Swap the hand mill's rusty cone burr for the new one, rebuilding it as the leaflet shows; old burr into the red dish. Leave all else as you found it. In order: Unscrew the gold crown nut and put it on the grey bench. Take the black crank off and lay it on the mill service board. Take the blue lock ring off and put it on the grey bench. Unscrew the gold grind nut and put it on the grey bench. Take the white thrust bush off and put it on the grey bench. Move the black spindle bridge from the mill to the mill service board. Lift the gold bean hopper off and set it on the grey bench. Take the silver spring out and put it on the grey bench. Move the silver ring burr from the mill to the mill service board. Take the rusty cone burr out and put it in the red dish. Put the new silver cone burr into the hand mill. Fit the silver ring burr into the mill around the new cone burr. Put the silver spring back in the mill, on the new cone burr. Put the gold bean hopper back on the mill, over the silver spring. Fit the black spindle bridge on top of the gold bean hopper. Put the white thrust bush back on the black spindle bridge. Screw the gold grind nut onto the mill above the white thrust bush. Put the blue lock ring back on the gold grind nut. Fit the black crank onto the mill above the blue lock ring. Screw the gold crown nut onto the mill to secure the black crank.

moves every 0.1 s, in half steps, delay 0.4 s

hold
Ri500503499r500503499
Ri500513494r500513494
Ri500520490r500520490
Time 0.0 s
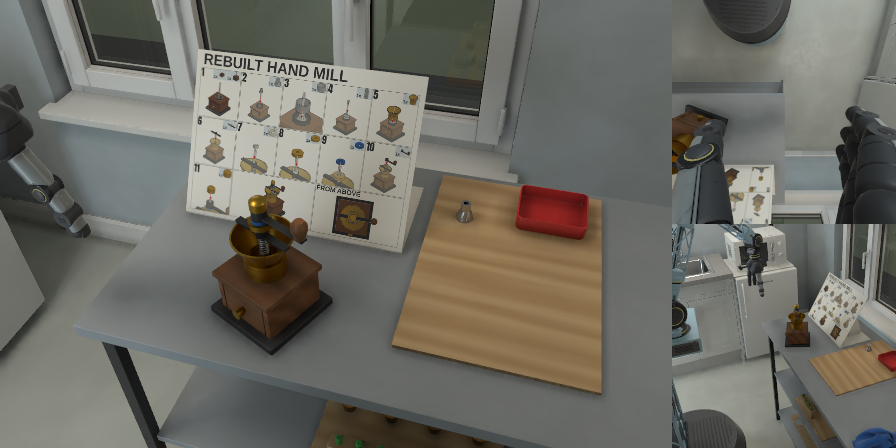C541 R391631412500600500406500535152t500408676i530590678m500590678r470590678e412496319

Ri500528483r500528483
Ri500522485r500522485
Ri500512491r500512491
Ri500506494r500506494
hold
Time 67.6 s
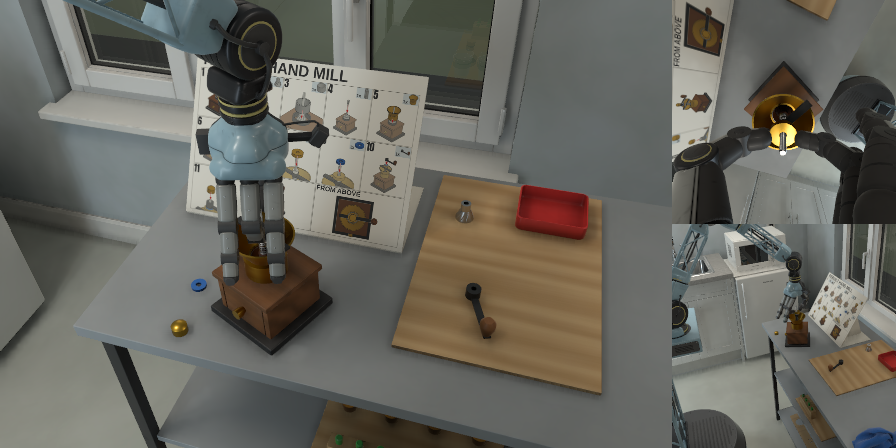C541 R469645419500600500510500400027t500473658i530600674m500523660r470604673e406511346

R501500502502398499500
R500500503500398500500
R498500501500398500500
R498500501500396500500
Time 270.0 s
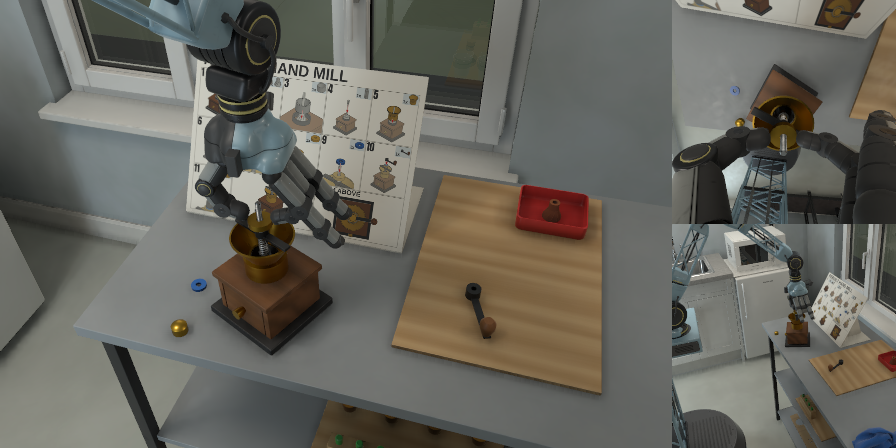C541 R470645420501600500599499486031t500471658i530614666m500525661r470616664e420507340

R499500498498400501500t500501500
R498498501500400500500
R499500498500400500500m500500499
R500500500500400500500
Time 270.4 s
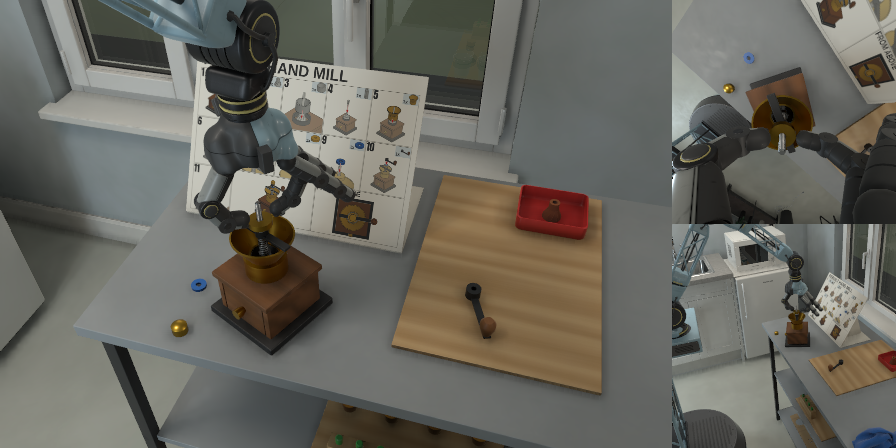C541 R470645420501600500584499554031t500471658i530625657m500525661r470624657e427506337

R500500500500400500500
R500498500500402500500
R499498498500402500500
R500500500500400500500t500501499
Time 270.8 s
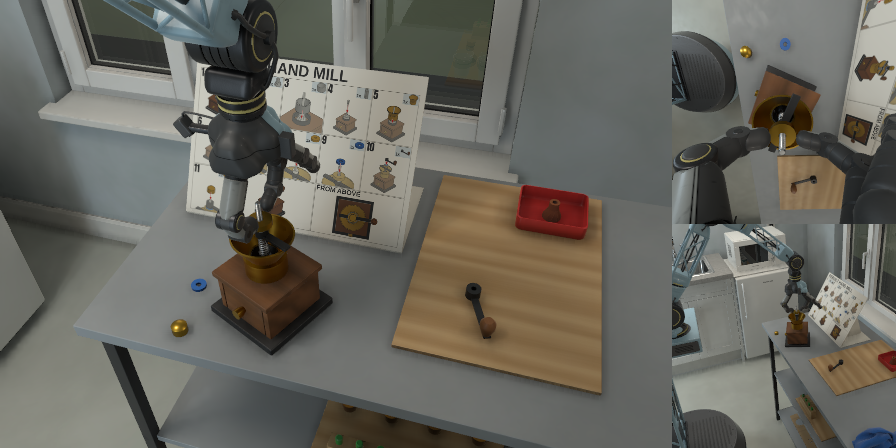C541 R469644420500600500529500596031t500472658i530625657m500525660r470625657e433505334

R500500500500400500500
R500500500500400500500
R502500499500400500500
R499500498500400500500
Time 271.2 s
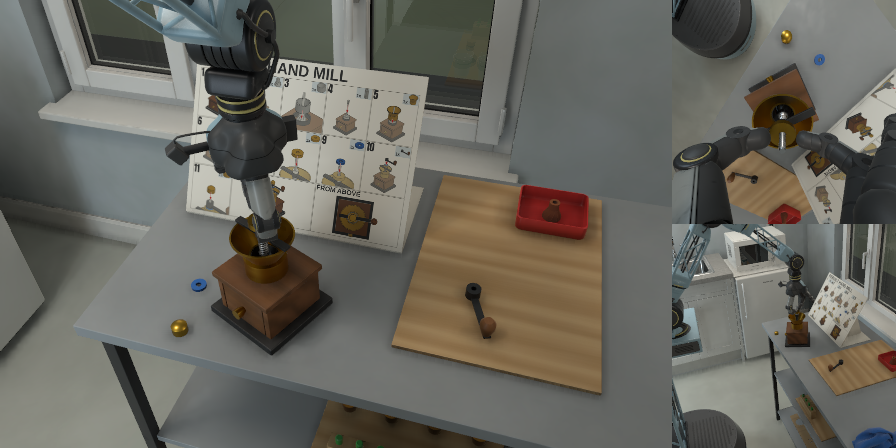C541 R469644420500600500461500592031t500471658i530625657m500525660r470625657e440505332

R499500498500400500500
R502500499500400500500
R502502499500400500500
R502500499500400500500t500503500m500498500
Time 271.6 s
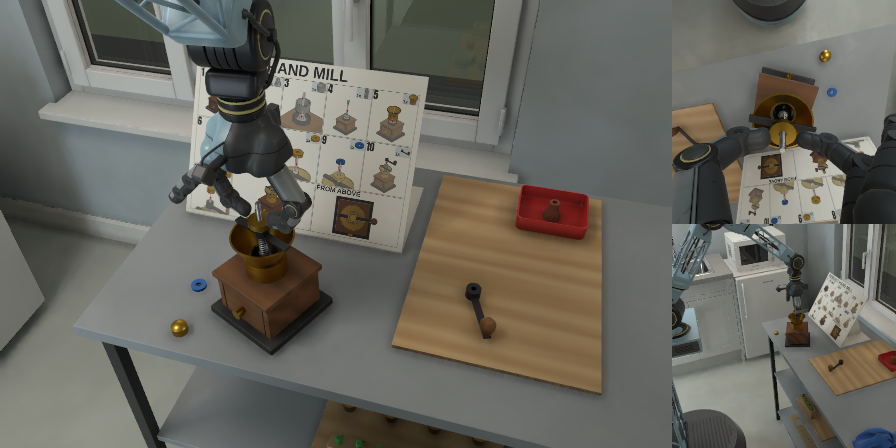C541 R469644420500600500411500545030t500472658i530625657m500525660r470625657e446506329

R502500499499400498500t500505500m500495500
R502500499500412500500t500500501
R500500500500448500500t500499500m500499500
R500500500500482500500t500501499i500497502m500497498r500498502
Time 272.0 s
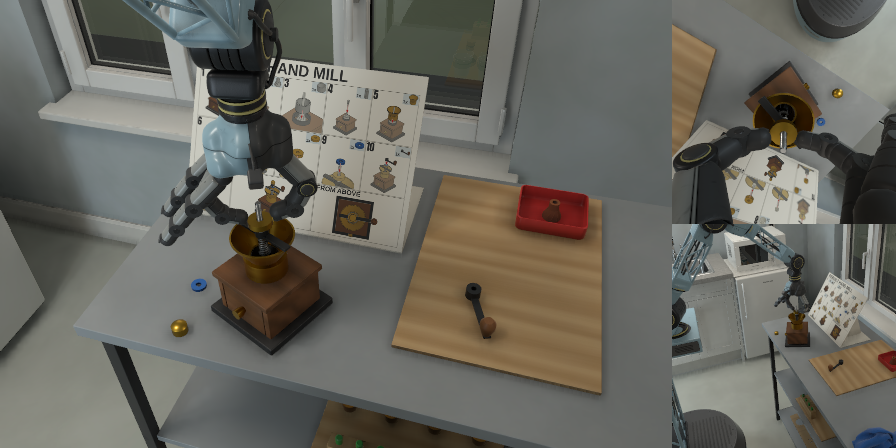C541 R469645419500600500403500476030t500472658i530625657m500525660r470625657e453507327

Rt500503498i500493506m500496497r500493506
Rt500504498i500493506m500494497r500493506
Rt500505498i500492506m500493497r500492506
R500500500500530500500i500492506m500492497r500492506
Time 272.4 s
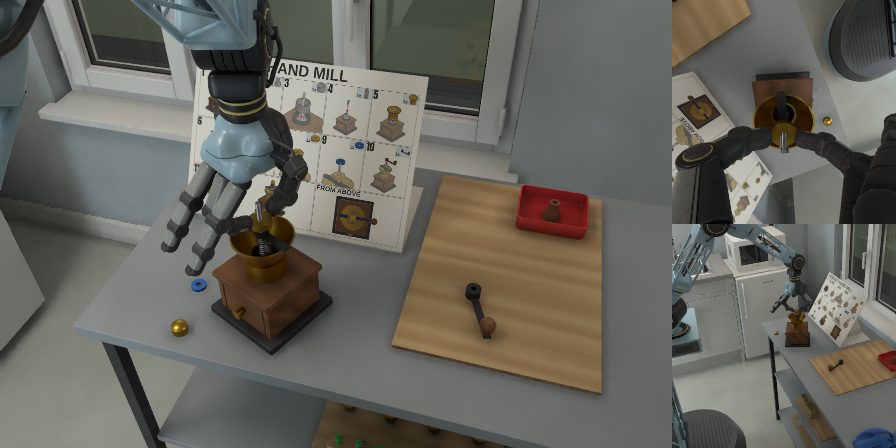C541 R469644419500600500426500432027t500473658i530625657m500523660r470625657e460508325

R500500500500568500500t500505498i500492506m500491497r500492506
R498500501500594500500t500505498i500492505m500490496r500492505
R498500501500600500500t500506498i500492505r500492505
R498500501501602502500t500506497i500492505r500492505
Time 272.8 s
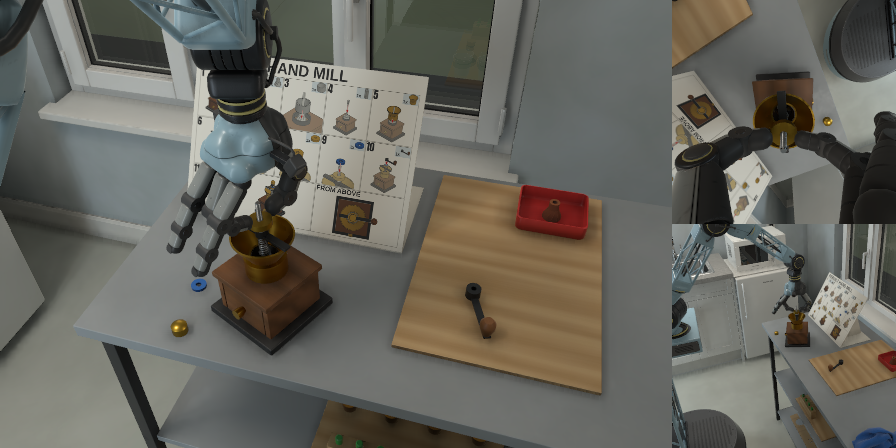C541 R469644419500600500426500433026t500474658i530616664m500523660r470617664e459508325

R500500503501602502500i500492505r500492505
R500500503500602500500i500492504r500492504
R500500503500602500500
R500500503500602500500i500495502r500496502
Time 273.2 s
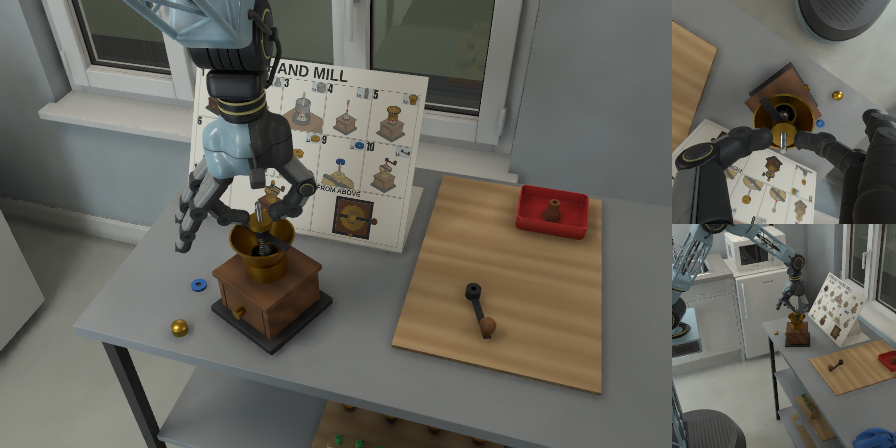C541 R469644419500600500400500491025t500474658i530607670m500523660r470607670e454507327

R500500503500602500500i500496502r500496502
R500500503500602500500
R500500503500602500500
R500500503501600502500
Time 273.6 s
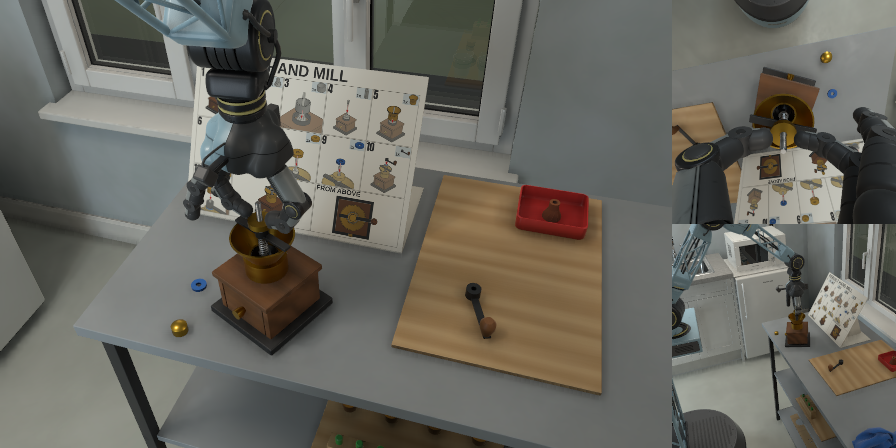C541 R469644419500600500419500558025t500474658i530598675m500523660r470598675e447506329

R500500503501600502500
R500500503500602500500
R500500503500602500500
R500500503500602500500e460502515
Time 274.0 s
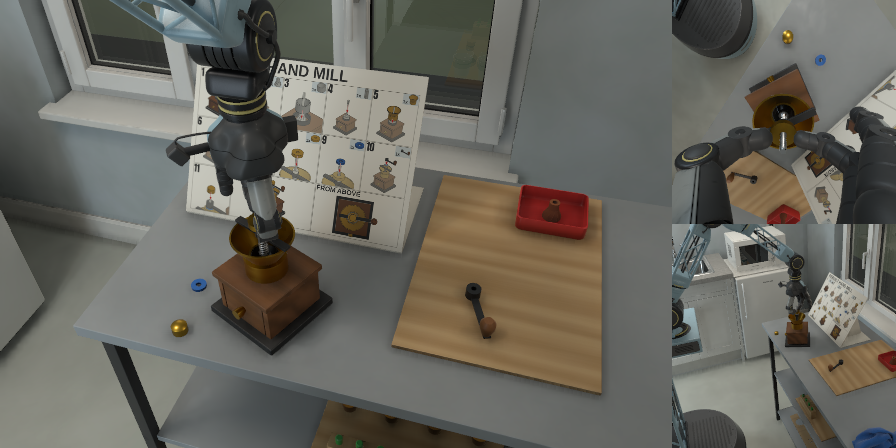C541 R469645420500600500477500597025t500474658i530594676m500522660r470595676e440505332

R501500502500602500500
R500500503500602500500
R500502503500600500500
R501502502500600500500
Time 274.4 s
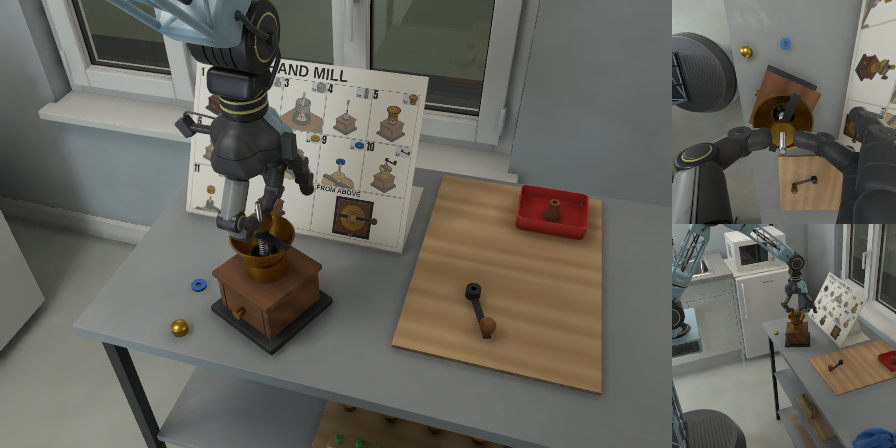C541 R469644420500600500546500589025t500473658i530594677m500522660r470595676e434505334

R500502500500602500500
R500502500500602500500
R498502501499602498500
R498502501499602498500
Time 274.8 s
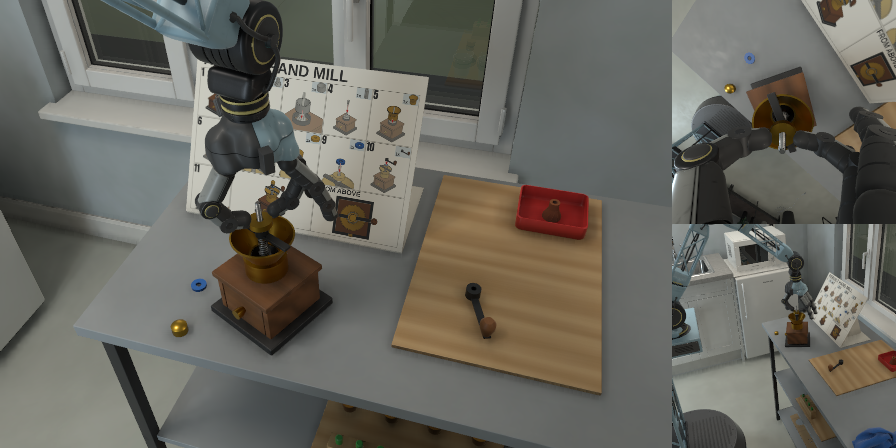C541 R470644420499600500593500538025t500473658i530594677m500522660r470595676e427506337

R498502501500602500500
R500502500500602500500
R500502500498600501500
R500502500500600500500
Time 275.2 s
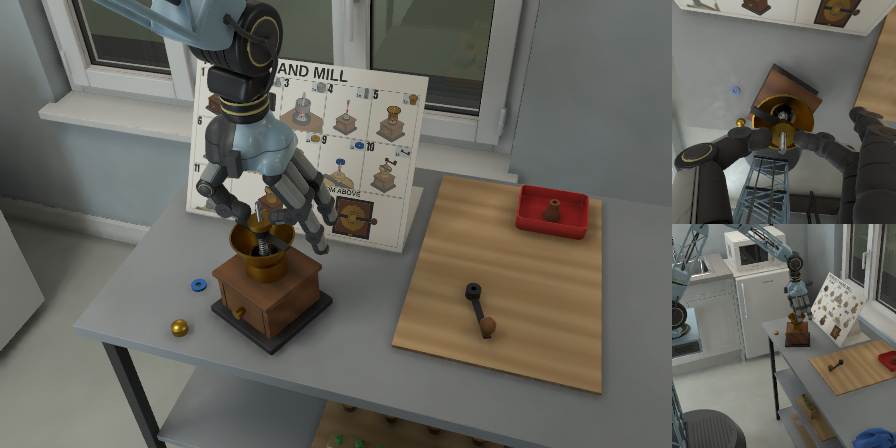C541 R470645419500600500595500468025t500474658i530594677m500522660r470595676e420507340

R500502500500602500500
R498502501500602500500
R498502501498588501500t500504498m500494497
R498502501500544500500t500501500m500498500
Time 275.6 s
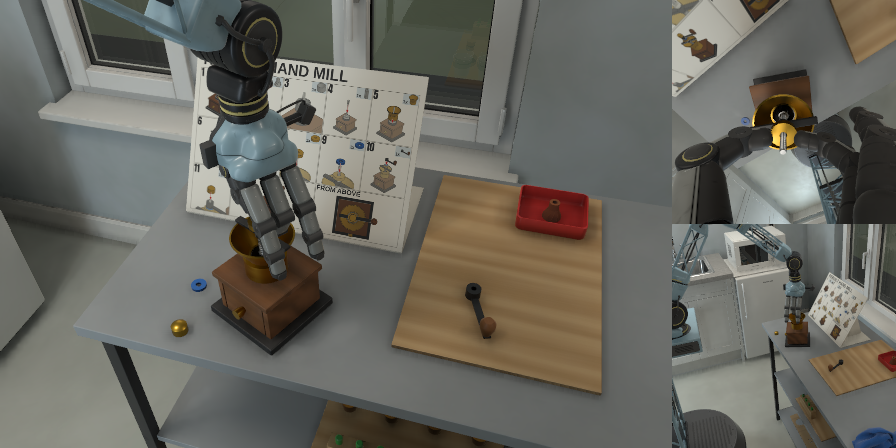C541 R470644419500600500551500414025t500474658i530594677m500523660r470595676e413509343

R500502500500494500500t500499500m500501500
R500502500500444500500
R503502500500414500500t500498500
R503500500500400500500t500498500m500501500
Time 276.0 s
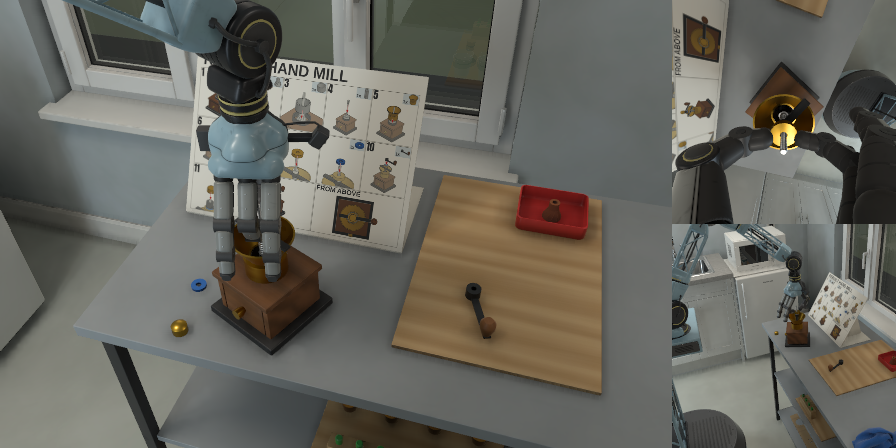C541 R470644419500600500488500401025t500474658i530594677m500523660r470595676e406512346

R501498502500398500500t500497500m500501500
R500500500500400500500t500498500i500504498r500504498
R500500500500400500500t500499500i500516491r500516491
R500500500500400500500i500523487r500519489
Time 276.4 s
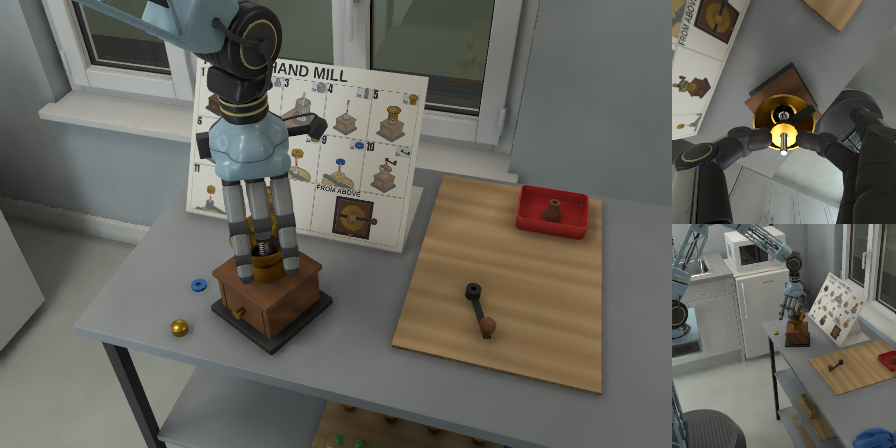C541 R470645419500600500528500404028t500473658i530594677m500525660r470595676e409511345

R501498502500400500500i500520488r500519488
R500500500500400500500i500515489r500515489
R500500500500400500500t500501500r500511491
R498500501500400500500i500505496r500507494
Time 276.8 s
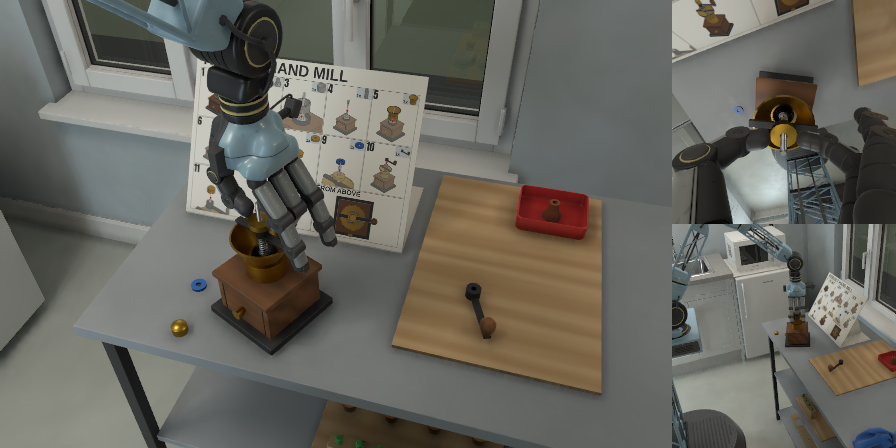C541 R470645420500600500584500445031t500471658i530603672m500526660r470604672e416508342

R498498501500400500500i500504496
R498500501501400502500
R500500500501400502500i500502498r500501499
R500500500500400500500
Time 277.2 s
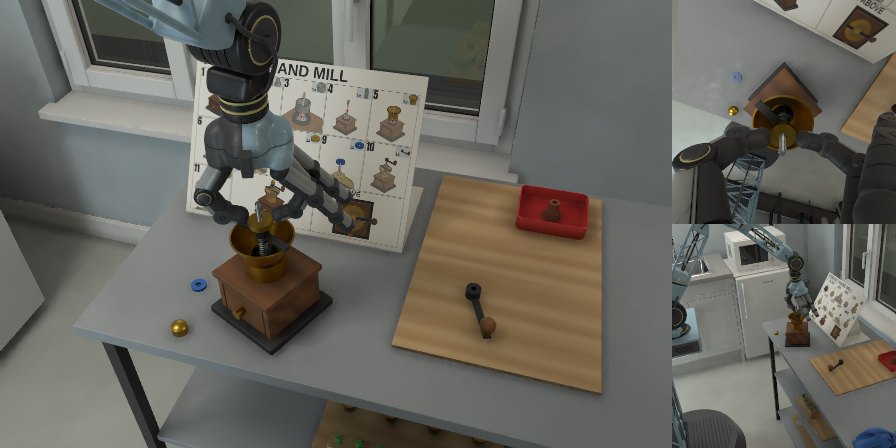C541 R470645420500600500599500513031t500472658i530621660m500526660r470622659e423507339

R499500498500400500500
R500500500500400500500
R502500499500400500500
R500498500500400500500
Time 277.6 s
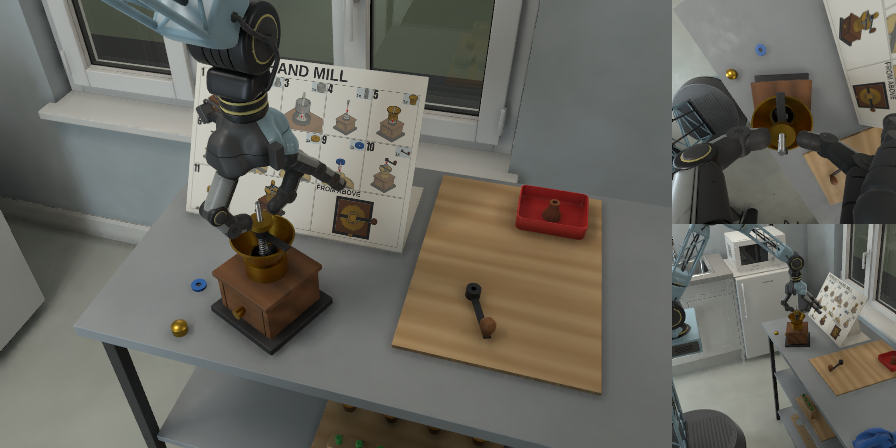C541 R469645420500600500567500574031t500472658i530624657m500526660r470624657e430506336

R497498500500400500500
R500500500500400500500
R500500500500400500500
R500500500500400500500
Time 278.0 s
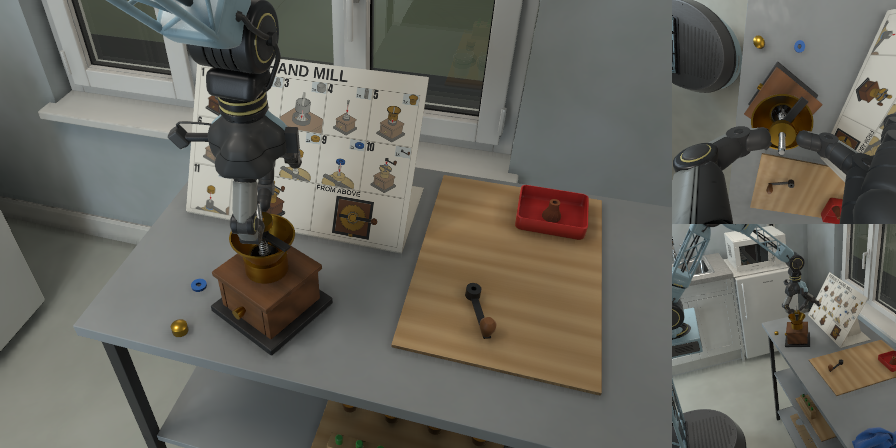C541 R469645420500600500503500600031t500472658i530625657m500526660r470624657e436506333

R499500498500402500500
R500500497500402500500
R500500500500400500500
R500500500500400500500
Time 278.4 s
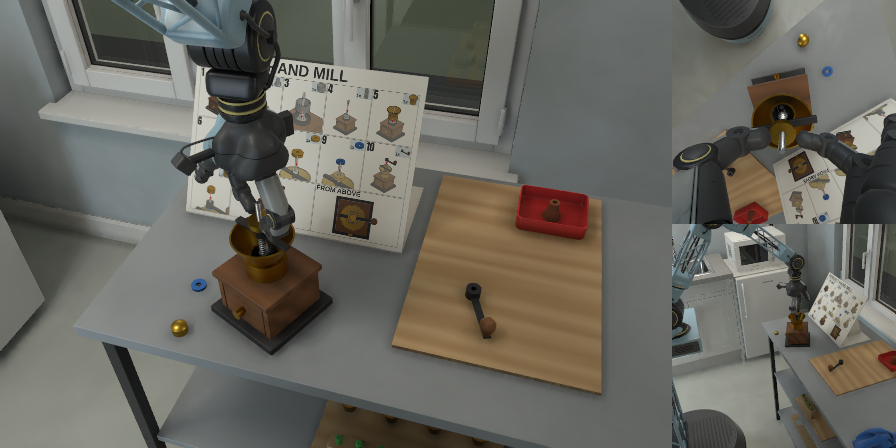C541 R469645420500600500438500578031t500472658i530625657m500526660r470624657e443506331

R502500499500400500500
R500500497500400500500t500501500m500499500e528506490
R502500499500400500500t500505500m500495500
R500500500500402500500
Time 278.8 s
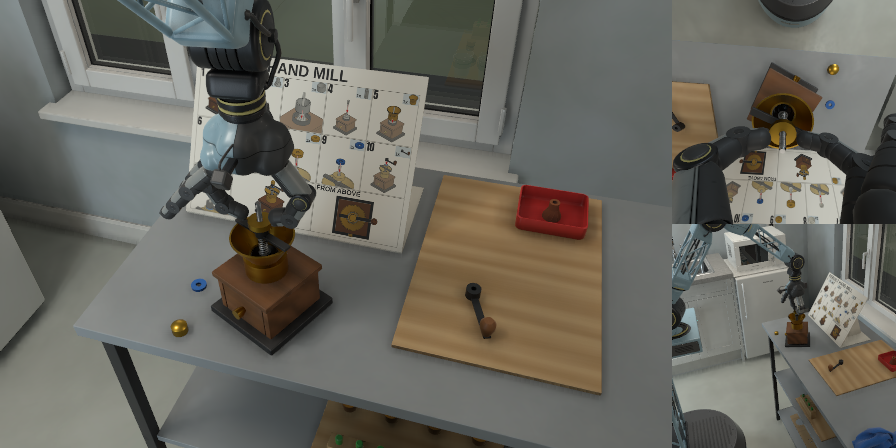C541 R469645420500600500402500520031t500472658i530625657m500526660r470624657e449506329

R500500500500428500500t500500499m500495500
R502500499500466500500t500501499i500499501m500497498r500500501
Rt500502498i500495505m500494497r500496504
Rt500505497i500493506m500491495r500493506
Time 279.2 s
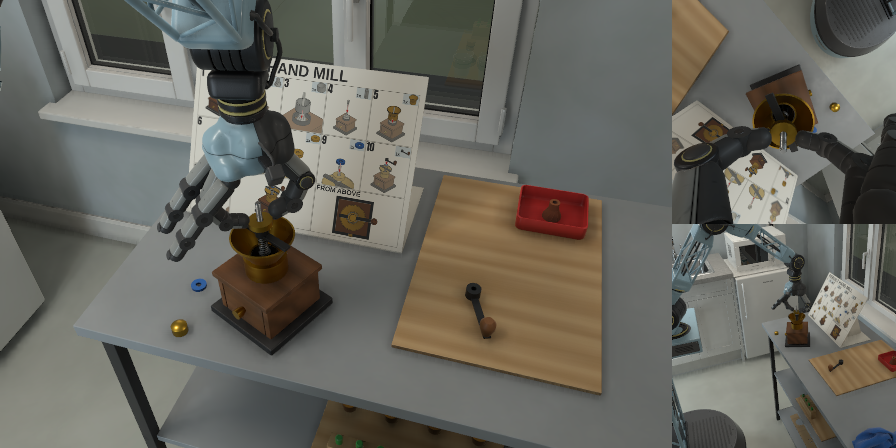C541 R469645419500600500412500452027t500473658i530625657m500524660r470624657e456508326

R500500500i500493506m500490495r500493506
R500500500500512500500t500506498i500492506m500489495r500492506
R500500500500548500500i500492506r500492506
R498500501500582500500i500492506r500492506
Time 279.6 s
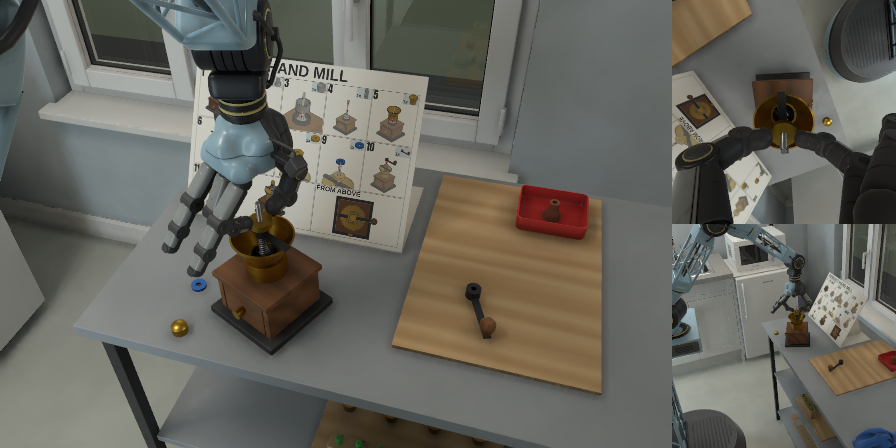C541 R469645419500600500426500432026t500474658i530622659m500523660r470623659e459509325

R498500501500600500500i500492505r500492505
R498500501500602500500i500492505r500492505
R500500503500602500500r500492505
R500500503500602500500i500493504r500492505
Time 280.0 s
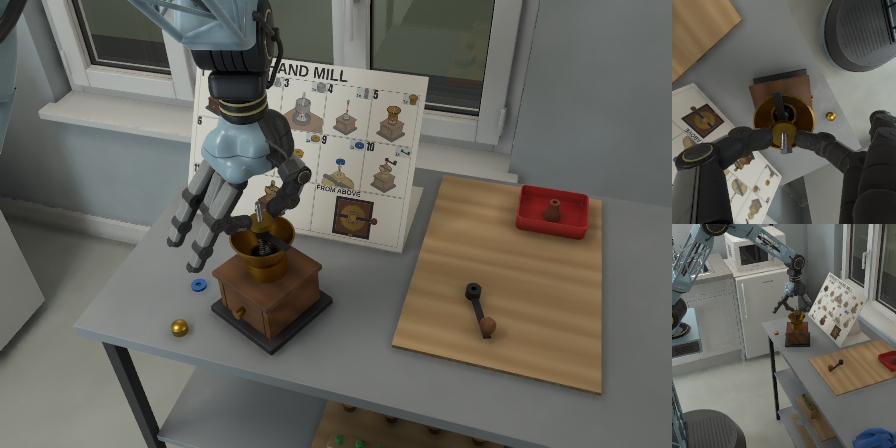C541 R469645419500600500414500449025t500474658i530613666m500523660r470613666e458508326

R500500503500602500500
R500500503500602500500
R500502503500600500500
R500502503501600502500i500498501
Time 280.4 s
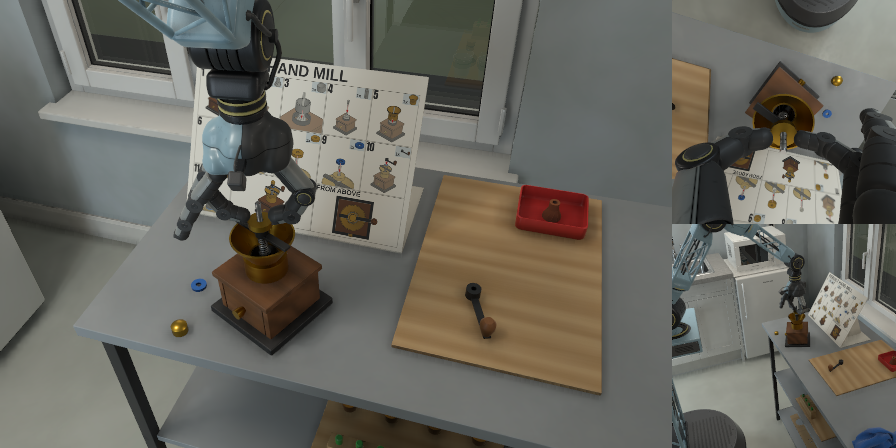C541 R469645419500600500402500518025t500474658i530605672m500523660r470604672e450507328

R500502503501602502500
R500500503500602500500
R500500503500602500500
R500502503500602500500
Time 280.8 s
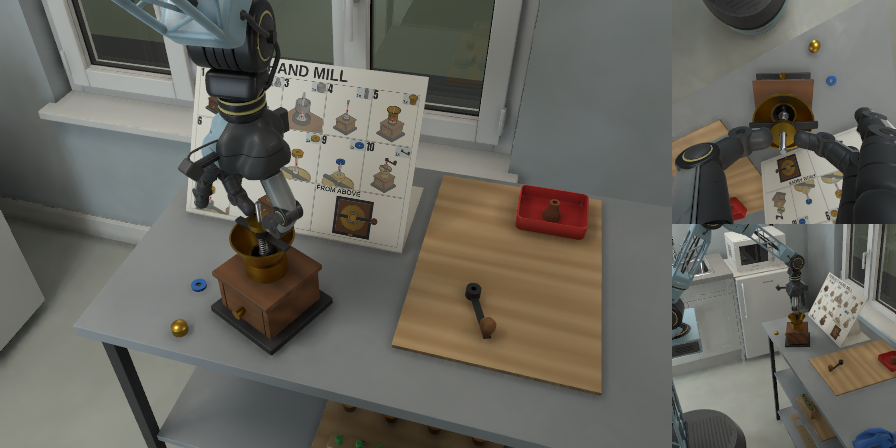C541 R469645420500600500437500577025t500474658i530600674m500522660r470599675e444506331

R501502502500602500500
R501502502500602500500
R501502502500602500500
R500502500500602500500
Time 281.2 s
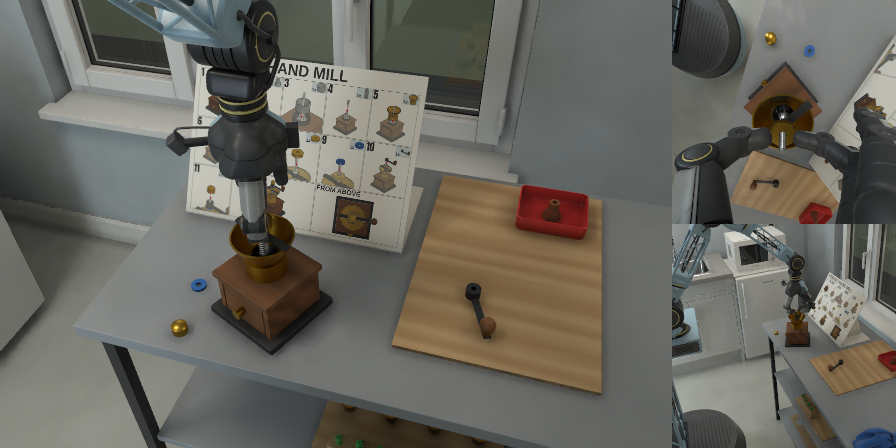C541 R469645420500600500503500600025t500473659i530599675m500522660r470599675e438506333

R502502499500602500500
R502502499500602500500
R502502499500602500500
R502500499500602500500
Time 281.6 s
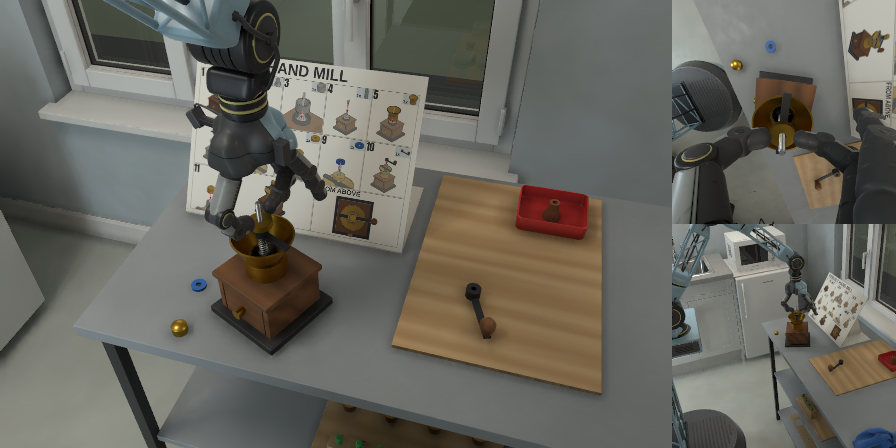C541 R469645420500600500567500574027t500472659i530599675m500522660r470599675e432506336

R500500497500602500500
R500502497500604500500
R499502498499604498500
R500502500499602498500
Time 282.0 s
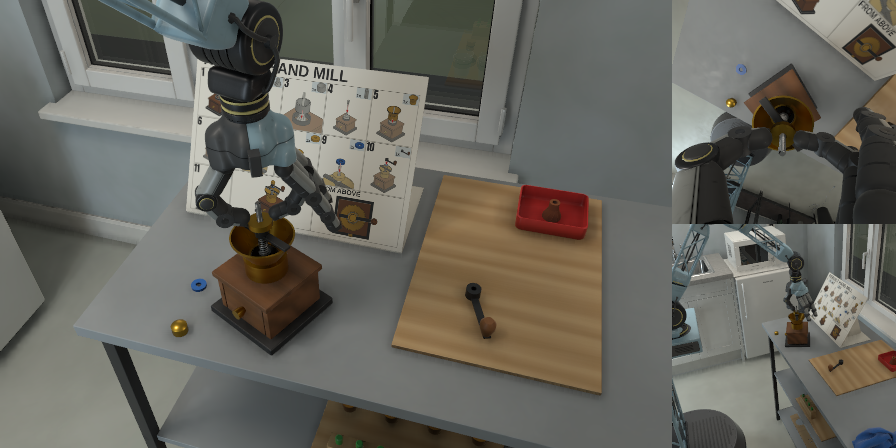C541 R470645420499600500599501512026t500473659i530599675m500523660r470599675e425507338

R498500501500600500500e456512519
R499502498500602500500
R493502495500602500500
R496502498500602500500
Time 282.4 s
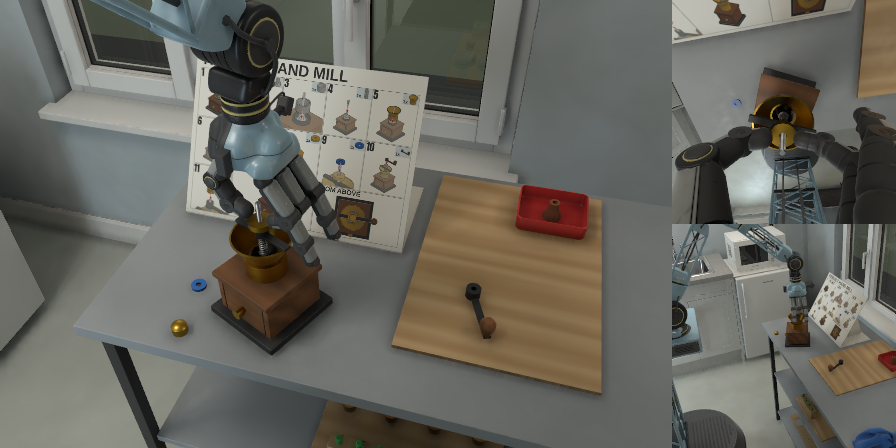C541 R470645419500600500583500444026t500473659i530599675m500523660r470599675e418508341

R500502500500600500500
R500500500500574500500
R498500501499536498500
hold
